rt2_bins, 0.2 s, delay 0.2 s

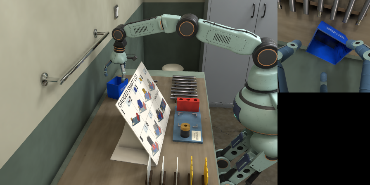R 712 -95 136, 15 -6 -99, 33 94 -1, 108, tips 0 -62 146, 54 31 147, -54 31 147. Base. Camera 351 1222 750, 16 -87 -47, -99 -16 -3

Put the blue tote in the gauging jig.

0 128 129 109 128 128 128 62 128 128 128 128 128 128 128 128 128 128 128 128
